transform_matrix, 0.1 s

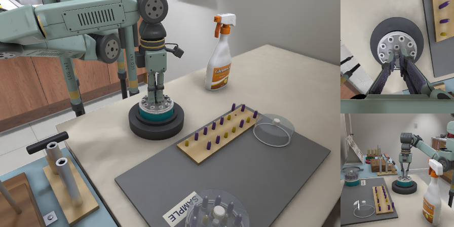R 532 97 105, 1 1 -100, 100 -9 1, 11. Base. Camera 1065 -94 456, -73 34 -60, 40 92 2
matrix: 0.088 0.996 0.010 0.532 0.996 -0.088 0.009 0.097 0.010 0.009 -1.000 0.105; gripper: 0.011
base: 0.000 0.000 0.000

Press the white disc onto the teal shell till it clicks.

matrix: 0.086 0.996 0.001 0.532 0.996 -0.086 0.000 0.097 0.000 0.001 -1.000 0.093; gripper: 0.000
